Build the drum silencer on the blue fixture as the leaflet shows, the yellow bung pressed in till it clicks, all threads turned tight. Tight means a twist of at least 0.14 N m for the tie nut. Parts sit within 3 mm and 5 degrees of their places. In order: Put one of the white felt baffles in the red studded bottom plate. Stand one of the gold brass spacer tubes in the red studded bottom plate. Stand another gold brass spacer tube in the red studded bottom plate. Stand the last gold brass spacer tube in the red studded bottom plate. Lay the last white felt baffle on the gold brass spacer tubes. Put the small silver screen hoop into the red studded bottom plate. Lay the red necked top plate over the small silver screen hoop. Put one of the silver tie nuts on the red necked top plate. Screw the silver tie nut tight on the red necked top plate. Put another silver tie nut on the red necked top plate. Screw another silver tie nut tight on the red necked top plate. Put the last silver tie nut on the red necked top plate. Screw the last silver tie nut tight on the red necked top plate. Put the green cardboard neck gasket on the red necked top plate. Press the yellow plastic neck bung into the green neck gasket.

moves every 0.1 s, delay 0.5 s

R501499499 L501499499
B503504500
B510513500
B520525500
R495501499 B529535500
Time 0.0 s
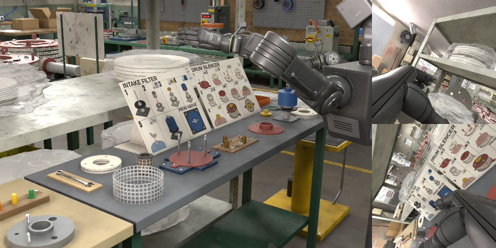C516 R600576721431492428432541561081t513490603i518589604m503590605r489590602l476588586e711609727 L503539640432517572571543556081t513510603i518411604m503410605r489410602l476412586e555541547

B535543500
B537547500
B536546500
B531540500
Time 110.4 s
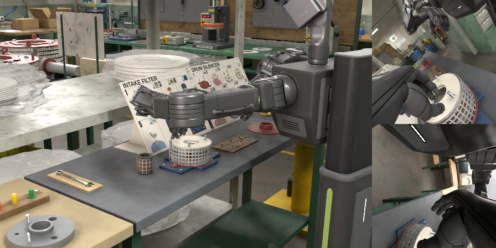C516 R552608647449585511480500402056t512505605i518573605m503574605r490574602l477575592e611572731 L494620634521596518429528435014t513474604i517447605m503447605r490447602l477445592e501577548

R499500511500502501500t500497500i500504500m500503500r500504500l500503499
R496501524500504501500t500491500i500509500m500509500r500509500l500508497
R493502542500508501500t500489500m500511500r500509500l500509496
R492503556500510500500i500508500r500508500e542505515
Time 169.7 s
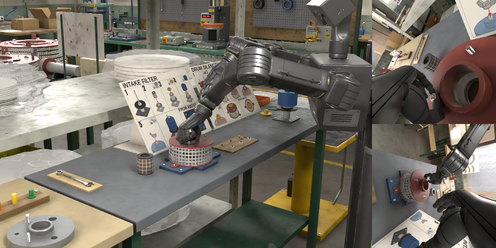C516 R526595700448584514473500404073t513497604i518582605m504581605r489582602l477582589e594572776 L502632635506598482595500531003t515472590i515449591m506463561r492466554l482467549e550555586

L500498498501556501500t500495498i501504498m500500499r500500499l500500499e516520459
L500498499501515501500t499500500i500501499m500500502r500500501l500500501
L500498499501473502500t500502501i500500499m500500502
L501499500500444501500t500502500i500499500
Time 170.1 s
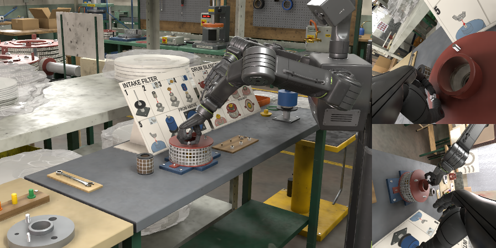C516 R526595700448584514473500404073t513497604i518582605m504581605r489582602l477582589e594572776 L502632635499598481599499488002t515471591i515450591m506463557r492466551l483467546e552554580

L501499500500431501500t500502500i500499500e478495549
L501499501500427501500t500503500i500498500e479479567
L501498501499436502500t500497499i500501500m500500505r499500504l500501504e485469569
L501497501499457502500t500492497i500505498m500500504r499500503l500500503e492472554
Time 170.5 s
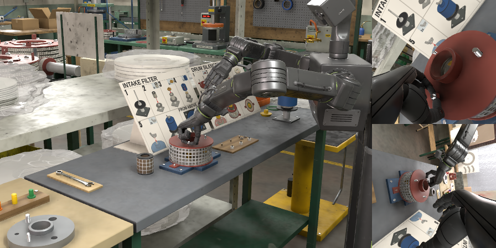C516 R526595700448584514473500404073t513497604i518582605m504581605r489582602l477582589e594572776 L502632635490598484582499443003t515472591i515449591m506463556r492466551l482467546e557560566

L501497500498487502500t501486494i502511495m500500501r500499500l500499500
L500498498499520501500t502481490i503515491m500500497r500500498l501500498e506487493
L501498498500547500500t502483490i503513492r500500498l501500498e511504461
L501498498500563500500t502487493i502510495m500500497r500500498l500500498e515519440
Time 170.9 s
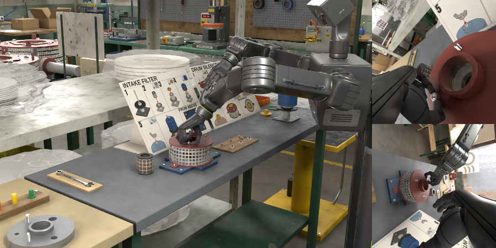C516 R526595700448584515473500404073t513497604i518582605m504581605r489582602l477582589e594572776 L502633635503598482600498508007t515475591i515447591m506463557r492466551l482467547e551560576

L501498498500571500500i502509495m500500497r500500498l500500498
L501498498500574500500t501489494i501508496r500500498e521527439
L500498498501556501500t500494497i499505497r500500499
L500498498501515502500t499500500i500501500m500500502r500500501l500500501
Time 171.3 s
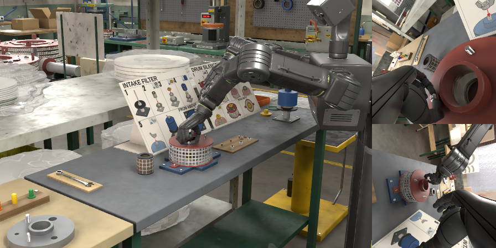C516 R526595700448584514473500404073t513497604i518582605m504581605r489582602l477582589e594572776 L502632635504598482598500521002t515471591i516450590m506463559r492466552l482467548e550552587

L500498499501474502500t500502501i501500500m500500502
L501498500501445501500t500502500i501499500
L501499501500432501500t500502499i500498499e478495549
L501499501500427501500t500502499e479478567
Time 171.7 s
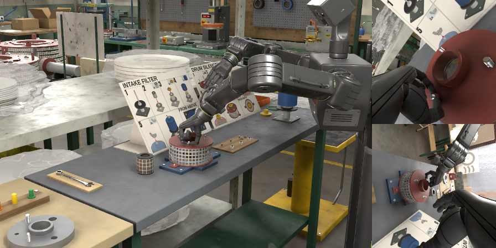C516 R526595700448584514473500404073t513497604i518582605m504581605r489582602l477582589e594572776 L502632635493598482588498452002t515470590i516449591m506463555r492466550l482467546e555557571

L501498501499435501500t500497499i499501500m500500505r500500504l500501503e485468570
L501497500499456502500t500491497i500507498m500500504r500500503l500500502e492471554
L501497500498486502500t501484493i501513494m500500501r500499500l501500500
L500498498499520501500t502480489i503517490m500500497r500500498l501499498
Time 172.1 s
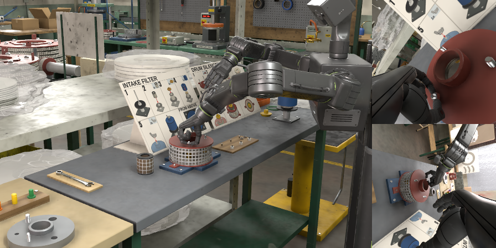C516 R526595700448584514473500404073t513497604i518582605m504581605r489582602l477582589e594572776 L502632635496598482595499470005t515473591i516448591m506463557r492466551l482467547e555561568

L501498498500547500500t502482490i503514492r500500498e511504461
L501498498500563500500t502488493i502509495m500500497r500500498l500500498e515521439
L501498498500571500500t501492496i501505498m500500497r500500498l500500498
L501498498500575500500t501493496r500500498e521525440
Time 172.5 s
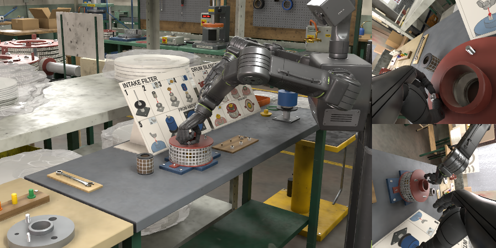C516 R526595700448584514473500404073t513497604i518582605m504581605r489582602l477582589e594572776 L502632635506598483595499531003t515472590i515449591m506464561r492466554l482467549e550555586

L500498498501566501500i501504498m500500497r500500498l500500498
L500498499502546502500t500495497r500500498
Li500504498r500499498l500499498
Lt500496498i500503499m500499499
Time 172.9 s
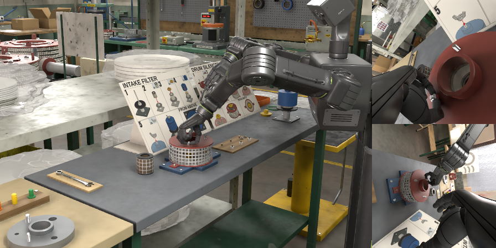C516 R526595700448584514473500404073t513497604i518582605m504581605r489582602l477582589e594572776 L502632635499598481599499488002t515471591i515450591m506464557r492466551l482467546e552554580

L500498499
Lt499496498r499499499
Lt499497498m500500501r499499500l500500501
L501499499500500500500i500502499
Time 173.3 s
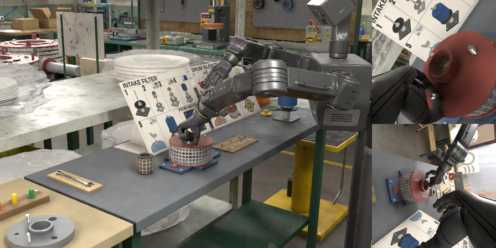C516 R526595700448584514473500404073t513497604i518582605m504581605r489582602l477582589e594572776 L502632635488598486573499431002t515471591i516449591m506463554r492466549l482466544e557560565

Lt499498499i500501499
L501499499t500499500i500501500m500500499l500500499
Lt500501500i500499500r501500500
Lt500502500i500499500
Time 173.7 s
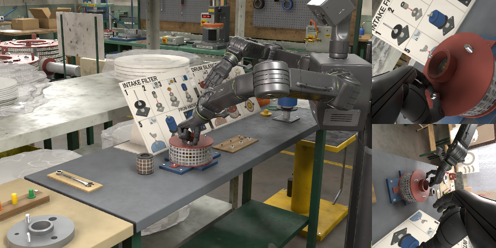C516 R526595700448584514473500404073t513497604i518582605m504581605r489582602l477582589e594572776 L501632635486598487569500427003t516471591i515449591m506463553r492465547l482466543e558560563

Lt500503500i500498500
L501499500i500498500
Lt500502500m500500501r500501500l500500501
Lm500501505r500502502l500500502
L501500500500490500500t499501500m500501506r500502503l500501502
L501500500500469500500m500501506r499501505l501501505
L502500500500449500500m499500504l500501503
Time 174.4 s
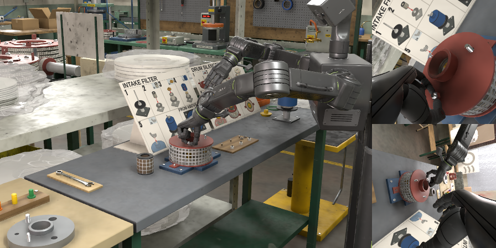C516 R526595700448584514473500404073t513497604i518582605m504581605r489582602l477582589e594572776 L501632635486598487569500428006t516474591i515447592m506463553r492465548l482466543e558560563

L501499501500434500500m499499503e479502538
L501498501500428501500r500500502l500500501e477492552
L501499501499425501500m500500501e478478569
L501498501498435502500t500496500i500504500r500500502l501500502e484471571
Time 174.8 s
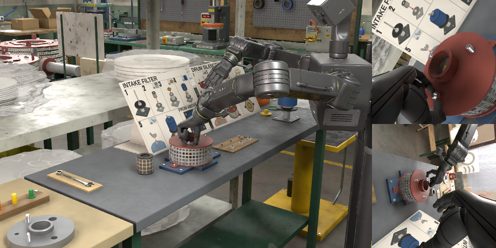C516 R526595700448584514473500404073t513497604i518582605m504581605r489582602l477582589e594572776 L501632635487598487572500430008t515476591i515446592m506464558r492467550l482466545e558560563

L501498500498456502500t500494498i500505498r500499500e492473554
L501497500498487502500t501486493i502512494m500500498r500499498l500500499
L501498498499521501500t503480488i504517489m500500497l500500498e506488493
L501498498500547500500r500500498e511503460
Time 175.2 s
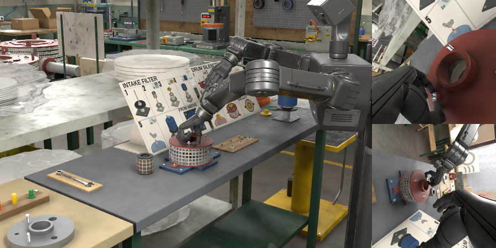C516 R526595700448584515473500404073t513497604i518582605m504581605r489582602l477582589e594572776 L502632635500598482599498488009t515476591i515446591m505463562r491467554l482467548e553561572

L501498498500563500500m500500497r500500498l501499498e515521439
L501498498500571500500t501484491i503513493r500500498
L501498498501574501500t500487492i502511494m500500497r500500498l501499498e521526440
L501498498501556501500t500493496i501507497m500500499r500500499l500500499e516520459
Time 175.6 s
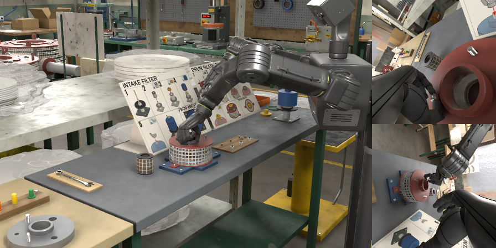C516 R526595700448584514473500404073t513497604i518582605m504581605r489582602l477582589e594572776 L502632635506598482595500530003t514472590i515450590m505464561r492466554l482467548e550553588

L501498498501515502500t500499500i500501500m500500501r500500501l500501501
L500498499500473502500t500501500i500500499
L501498499500444501500t500502500i500499499e482504532
L501499500500431501500t500503499i500499499m500500501e478493550
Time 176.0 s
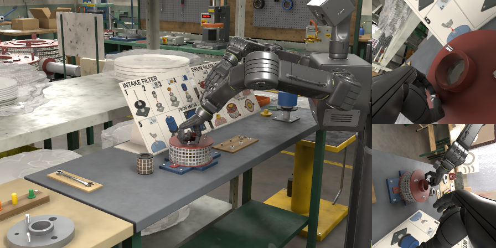C516 R526595700448584514473500404073t513497604i518582605m504581605r489582602l477582589e594572776 L502632635496598482595498469002t516471590i515450590m505464557r492466551l482466546e553556575

L501499501500427501500t500502500i500499500e479478567
L501498501499436502500t499495498i500502500m500500504r500500503l500500503e485470569
L501497501499457502500t500487495i501508497m500500502r500500501l500500501e492473554
L501497500499487502500t502481491i503514493m500499499r500499498l500500499
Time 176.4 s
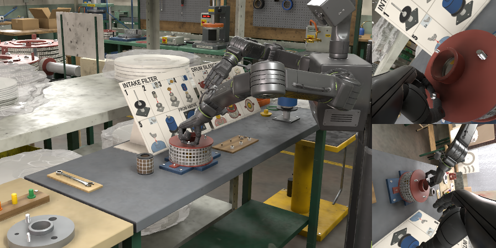C516 R526595700448584514473500404073t513497604i518582605m504581605r489582602l477582589e594572776 L502632635492598483589499454003t516472591i515449591m505464557r492466552l482467547e556561566

L500497499499520501500t502481489i503516491m500500497r500500498e506488493
L500498499500547500500t502483490i503514492r500500498l501499498e511502462
L500498498500563500500t501486492i502512494m500500497r500500498l501499498e515520440
L500498498500571500500t501488493i501509495
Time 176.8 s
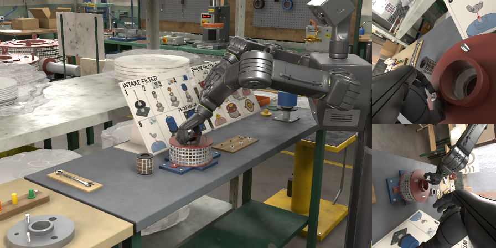C516 R526595700448584515473500404073t513497604i518582605m504581605r489582602l477582589e594572776 L502633635505598482599498516005t515474590i515448590m505464559r492466553l482467548e550557582

L501498498500574500500t501490495i501507497m500500497r500500498l500500498e521526439
L500498498500556501500t501495497i501504498m500500499r500500499l500500499
L500498499501515502500t500499500i501501500m500500501r500500501l500500501
L500498499501474502500t500501500i501500500m500500502
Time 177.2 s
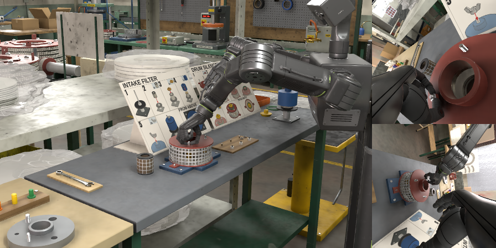C516 R526595700448584514473500404073t513497604i518582605m504581605r489582602l477582589e594572776 L502632635502598481600500506001t515471591i515450591m505464557r492466551l482466546e551552585

L501499500501445501500t499502500i500499500
L501499501500431501500t500502500i500498500e478496549
L501499501500427501500t500502500e479479567
L501498501499435501500t500497499i499501500m500500506r500501505l500501504e485469570
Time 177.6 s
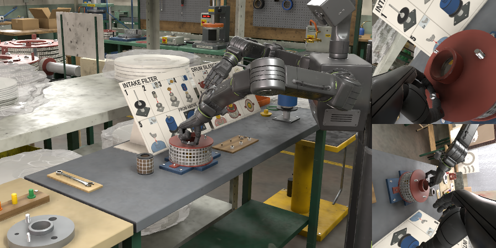C516 R526595700448584514473500404073t513497604i518582605m504581605r489582602l477582589e594572776 L502632635490598484581498442002t515471591i516449591m505464555r492466549l482466544e556559567

Lt501492497i500506498m500500504r500500503l500501503e492473554
L501498500499487502500t501486494i501511495m500500501r500499500l500500501
L500498499499520501500t502485493i502512494m500500497r500500498l500500498e506487494
L501499498500547500500t502487494i502510495r500500498e510504463
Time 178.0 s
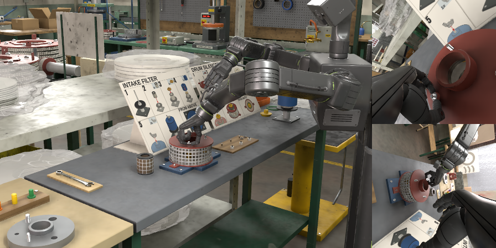C516 R526595700448584514473500404073t513497604i518582605m504581605r489582602l477582589e594572776 L502632635497598482598499479005t515473591i516448591m505464556r492466551l482466546e553561572

L501498498500563500500t502490494i502507496m500500497r500500498l501499498e515520440
L501498498500571500500t501490495i501506497r500500498l501499498
L501498498500574501500t501492496i501505497m500500497r500500498e521529438
L500498499501556502500t500496498i500503498m500500499r500500499
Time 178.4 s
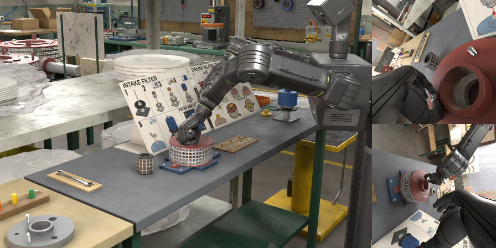C516 R526595700448584514473500404073t513497604i518582605m504581605r489582602l477582589e594572776 L502632635506598483595499531003t514472591i515450591m505464560r492466553l482467548e550553588

L500498499501515502500t499500500i501501500m500500501r500500501l500500501
L500498499501474502500t500501500i501500500m500500502
L501499500500445501500t500502500i500499500e482503533
L501499501500432500500t500503500i500498500e478493550
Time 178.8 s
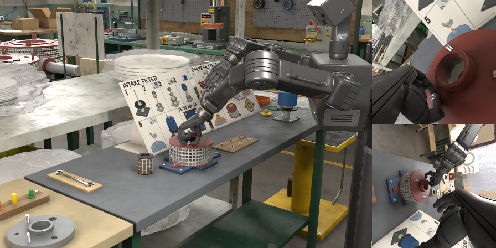C516 R526595700448584514473500404073t513497604i518582605m504581605r489582602l477582589e594572776 L502633635496598482595498469002t515471591i515450591m505464556r492466550l483466545e553556575

L501499501500427501500e479477568
L501498501499435501500t500497499i499501500m500500505r500500504l500501504e485470570
Lt501491497i500507498m500500504r500500503l500501503e492473554
L501498500499487502500t502484493i502512494m500499500r499500500l500501500
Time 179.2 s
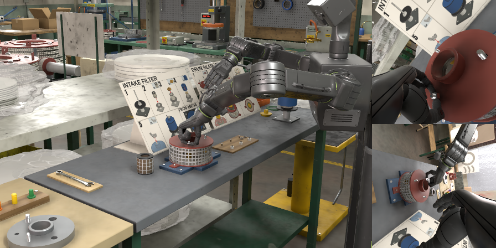C516 R526595700448584514473500404073t513497604i518582605m504581605r489582602l477582589e594572776 L502632635492598483589499454004t515472591i516449591m505464557r492466551l482466546e556561566

L500498498499520501500t502483491i503514492m500500497l500500498e506488493
L501499498500547500500t502486492i502511493r500500498e510505462
L501499498500563500500t503487493i501510494m500500497r500500498l501499498e515521439
L501499499500571500500t503489494i500507496r500500498
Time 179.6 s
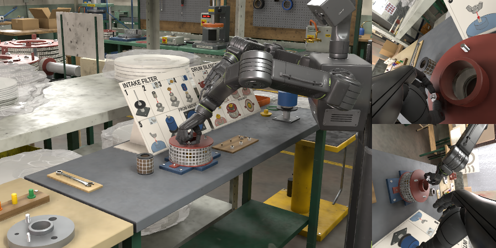C516 R526595700448584515473500404073t513497604i518582605m504581605r489582602l477582589e594572776 L502633635504598482599498516006t514474591i516448591m505464558r492466552l482466547e550557582

L501499499501574501500t503491495i498506497m500500497r500500498l500500498e521527439
L500498498500556502500t501495498i500504499m500500499r500500499l500500499
L500498498501515502500t499500500i502501500m500500501r500500501l500500501
L500498499501474502500t499501500i503500499m500500502
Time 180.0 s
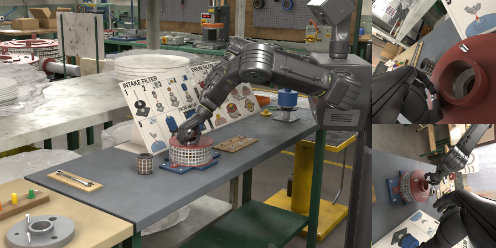C516 R526595700448584514473500404073t513497604i518582605m504581605r489582602l477582589e594572776 L502632635502598481600499506002t513472590i518451590m505464558r492466552l482467547e551552585

L501499500501445501500t499502500i502500499
L501499501500432501500t499503500i501499500e478494550
L501499501500427501500e479478568
L501498501499435501500t501499500i497501501m500500506r500500504l500501504e485469571
